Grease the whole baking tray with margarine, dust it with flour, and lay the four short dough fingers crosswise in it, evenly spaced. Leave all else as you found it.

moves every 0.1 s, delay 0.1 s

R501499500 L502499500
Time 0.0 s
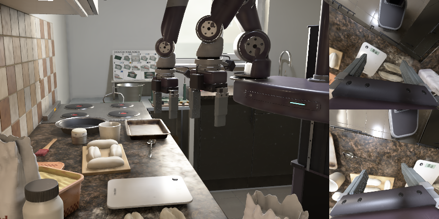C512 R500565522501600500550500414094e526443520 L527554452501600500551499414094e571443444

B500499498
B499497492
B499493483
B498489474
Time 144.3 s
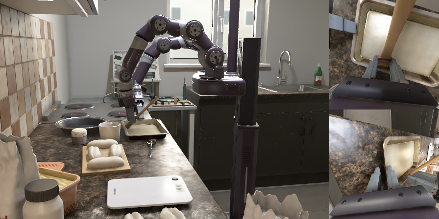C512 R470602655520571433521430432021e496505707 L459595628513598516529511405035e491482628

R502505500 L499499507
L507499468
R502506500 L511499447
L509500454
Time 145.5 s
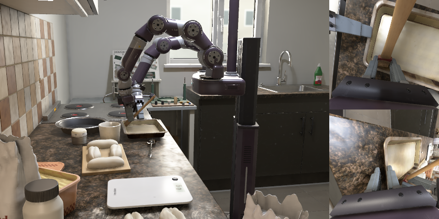C512 R469602654520571432520429432021e496505707 L459595628513598517529513405035e492482624

L506500473
hold
hold
hold
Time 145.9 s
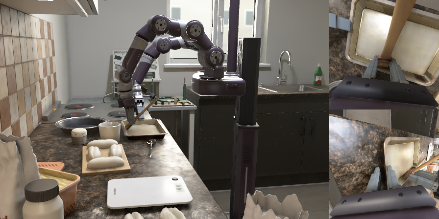C512 R469602654520571432520429432021e496505707 L461595618513598517529512405035e493482620

L501499496499500500500
L504499478496503499500
L506499461493505498500
L508499453492505498500
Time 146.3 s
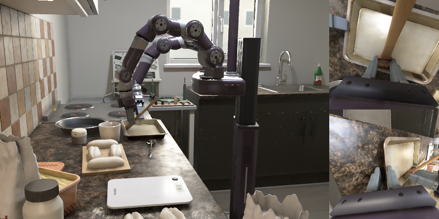C512 R469602654520571432520429432021e496505707 L462595612514598513526509404035e493483617

L506499460492504498500
L499499497494502499500
L492500535
L490500554
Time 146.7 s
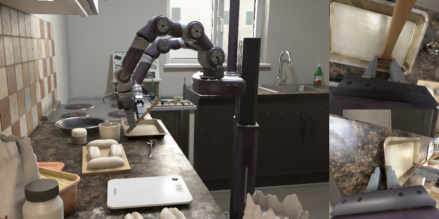C512 R469602654520571433520430432021e496505707 L463595604517598504522500402035e492483618

L493499547
L501499507
L508499467
L510499447
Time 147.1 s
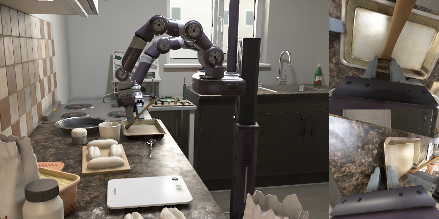C512 R469602654520571432520429432021e496505707 L462595611517599504522500402035e492483620

L508499454
L501499494
L493499535
L489499555
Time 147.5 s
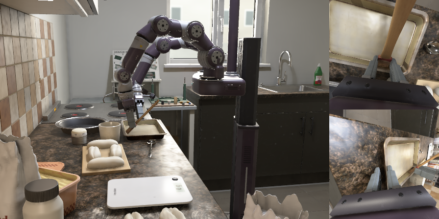C512 R469602654520571433520430432021e496505707 L463595604517598504522500402035e492483618

L490499547
L498499509
L506499473
L509500454
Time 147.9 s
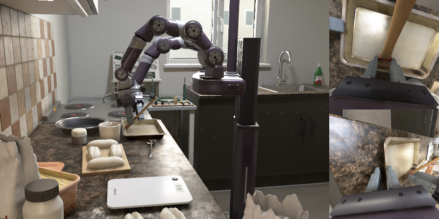C512 R469602654520571432520429432022e496505707 L461595615517598503522500402035e492483621

L508500456
L504499474
hold
hold
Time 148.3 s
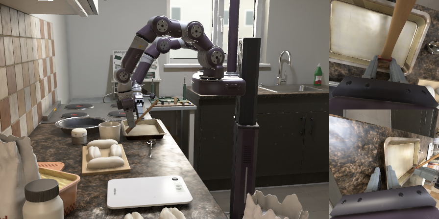C512 R469602654520571432520430432021e496505707 L463595601517598504522500402035e493484614

hold
L500499497500501500500
L502500486500504501500
L504500475500507501500
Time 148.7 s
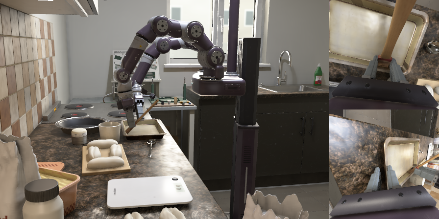C512 R469602654520571432520429432021e496505707 L463595600517598504521500402035e494484613

L505500470499507500500
L503499477499506500500
L496499507
L492499538
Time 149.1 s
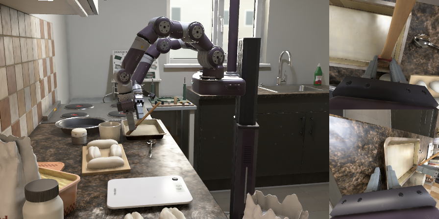C512 R469602654520571432520430432021e496505707 L465596590517598503512501401035e494485609

L493499555
L496499548
L503499508
L507499467
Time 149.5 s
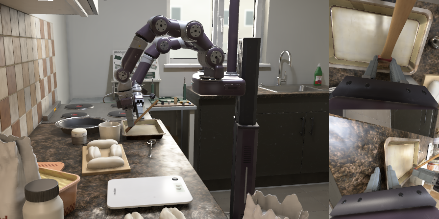C512 R469602654520571432520429432021e496505707 L462596608517599501511499401035e493483618

L510500447
L508499455
L501499496
L494499535
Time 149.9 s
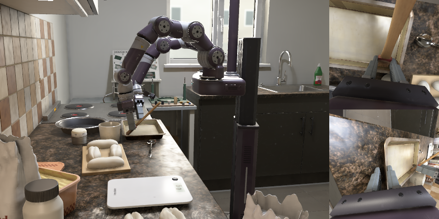C512 R469602654520571433520430432021e496505707 L465596590517599503512501401035e495485609

L491499555
L494499546
L501499508
L506499469
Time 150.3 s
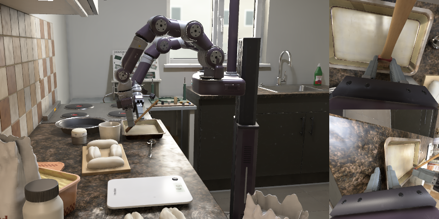C512 R469602654520571432520429432021e496505707 L462596608517599501511499401035e493483618

L509499449
L508499451
L506499472
L502499491
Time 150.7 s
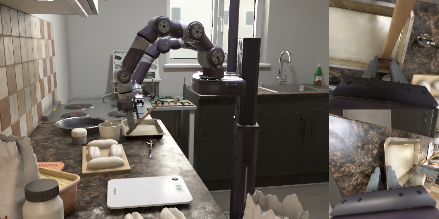C512 R469602654520571433520430432021e496505707 L465596589517599503512501401035e495485607

hold
hold
L502499500
L508499496500501500500
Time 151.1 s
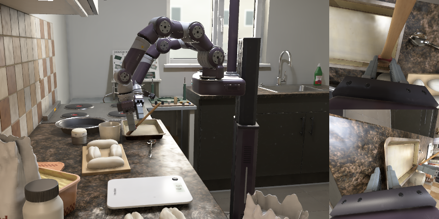C512 R469602654520571432520429432021e496505707 L465596588517599502511500401035e495485607

L510499494499502500500
L499499501
L490499508
L499499501
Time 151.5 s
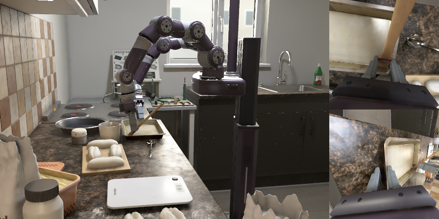C512 R469602654520571432520430432021e496505707 L466596587517599501510499400035e495485608

L510499493
L502499499
L491499507
L499499501
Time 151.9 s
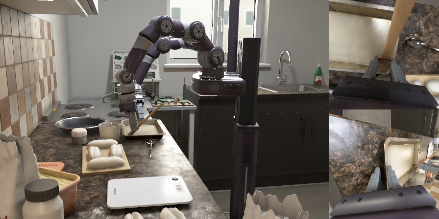C512 R469602654520571432520430432021e496505707 L466595587517599501510500400035e495486608

L510499493
L502499499
L490499507
L498499502
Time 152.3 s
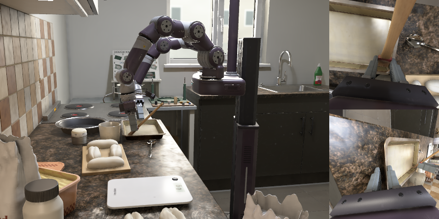C512 R469602654520571432520430432021e496505707 L466595587517599501510500400035e495486608

L510499493
L503499499
L491499507
L497500503
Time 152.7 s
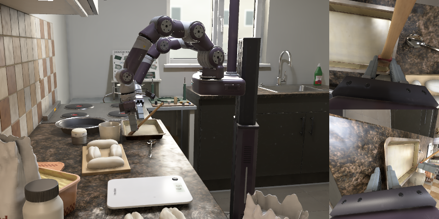C512 R469602654520571432520430432021e496505707 L466595587517599501510500400035e495485608

L509500494
L511499493
hold
hold
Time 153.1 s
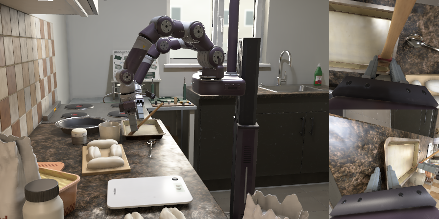C512 R469602654520571432520429432021e496505707 L468595586517599501509500400035e496485606

hold
L495499508
L489499520500498499500
L491500529
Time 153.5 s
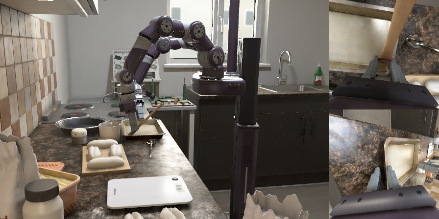C512 R469602654520571432520429432021e496505707 L466595588517599501510499400035e495485609

L495500530
L496499529
L495499530
L495499530501500500500
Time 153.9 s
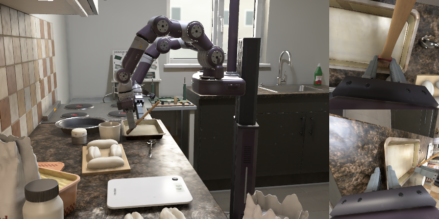C512 R469602654520571432520429432021e496505707 L463596600518598501511499401035e493484616

L496499527
L498499513
L501499493
L503499477
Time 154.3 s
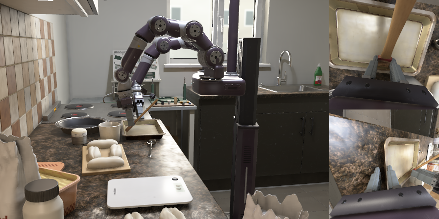C512 R469602654520571432520429432021e496505707 L462596608518598501511499401035e492484619

L505499470
L505499471
L504499474
L502499488
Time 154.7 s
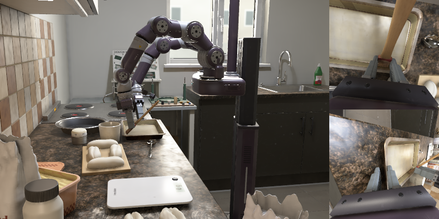C512 R469602654520571432520429432021e496505707 L463596596518598502511500401035e494485611

L499499509
L496499524
L495499530
L495499530
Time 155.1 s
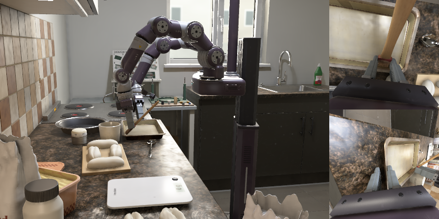C512 R469602654520571432520429432021e496505707 L463596600518598501511499401035e492484616

L495499528
L497500513
L501500493
L504499477
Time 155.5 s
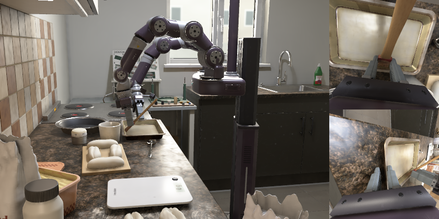C512 R469602654520571432520429432021e496505707 L461596607518598502511500401035e492484618

L505499470
L505499470
L505499473
L503499481
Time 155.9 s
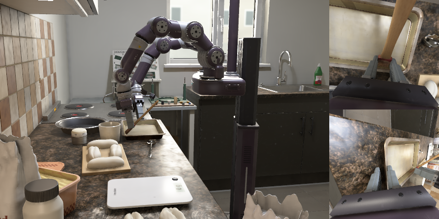C512 R469602654520571432520429432021e496505707 L463596596518598502511500401035e493485611

hold
hold
L501497502
L504489506
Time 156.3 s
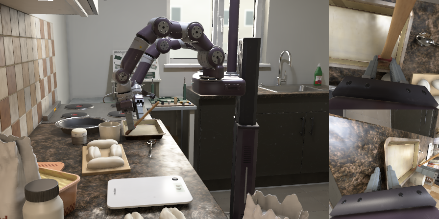C512 R469602654520571432520429432021e496505707 L463595593518598502511500401035e494485610

L509478511
L515469517500499501500
L520464520500498502500
L522463521500498502500
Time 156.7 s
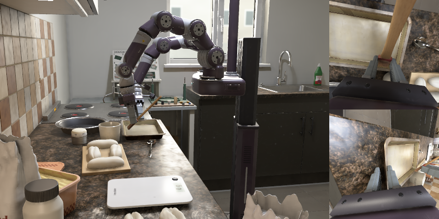C512 R469602654520571432520429432021e496505707 L468586597516599501512499401035e501473615

L522466520500499502500
L519471517500499501500
L516476514501498501500
L512483510
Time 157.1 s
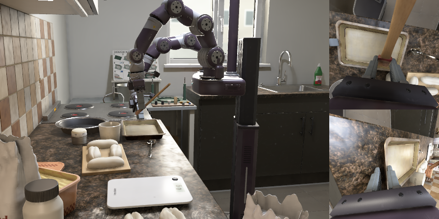C512 R469602654520571432520429432021e496505707 L476572605512599501514499401035e511461621

L508488507
L504494504
L502498502
hold
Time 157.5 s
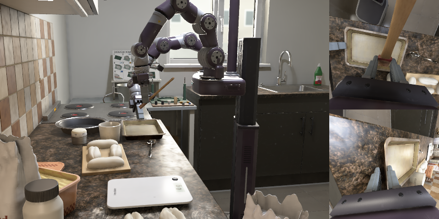C512 R469602654520571432520429432021e496505707 L479569607512599502515500401035e514459622

hold
L506508505502502497500
L511518510504504493500
L516527515507506490500
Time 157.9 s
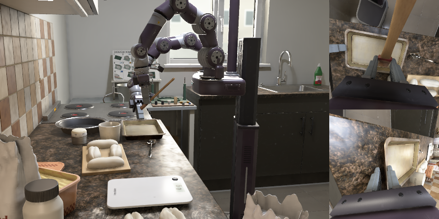C512 R469602654520571432520429432021e496505707 L481572609517598504512502401035e511461622

L519531517508507488500
L520533517509507487500
L519531517508507488500
L518527514506506491500
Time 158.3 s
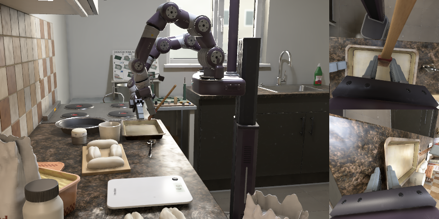C512 R469602654520571432520429432021e496505707 L489586616536592513503513401035e501473619

L517522511504504494500
R502505502 L514516507503502497500
L510510504
L506504502
